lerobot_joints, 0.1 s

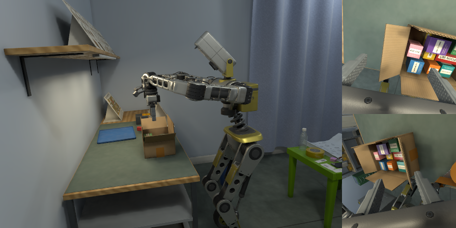R joints 108 56 -110 57 146 -91 0, 515 -333 265, 0 70 -71, 0 -71 -70, 55. L joints 101 22 -85 73 97 -101 52, 516 103 259, 0 0 -100, 0 -100 0, 110. Torso joints 405. Base. Camera 598 1318 556, -14 -96 -23, -98 16 -6
{"right_j1.pos": 107.7, "right_j2.pos": 55.6, "right_j3.pos": -110.5, "right_j4.pos": 56.9, "right_j5.pos": 146.1, "right_j6.pos": -90.6, "right_j7.pos": 0.3, "right_grip.pos": 50, "left_j1.pos": 100.6, "left_j2.pos": 21.9, "left_j3.pos": -85.4, "left_j4.pos": 73.2, "left_j5.pos": 97.2, "left_j6.pos": -100.9, "left_j7.pos": 52.5, "left_grip.pos": 100, "t1.pos": 405.4, "forward.pos": 0.0, "left.pos": 0.0, "turn_left.pos": 0.0}

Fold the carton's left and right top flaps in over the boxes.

{"right_j1.pos": 105.8, "right_j2.pos": 56.0, "right_j3.pos": -110.2, "right_j4.pos": 58.3, "right_j5.pos": 145.8, "right_j6.pos": -88.5, "right_j7.pos": -0.3, "right_grip.pos": 50, "left_j1.pos": 98.7, "left_j2.pos": 22.6, "left_j3.pos": -86.0, "left_j4.pos": 74.7, "left_j5.pos": 96.0, "left_j6.pos": -99.2, "left_j7.pos": 52.9, "left_grip.pos": 100, "t1.pos": 405.2, "forward.pos": 0.0, "left.pos": 0.0, "turn_left.pos": 0.0}
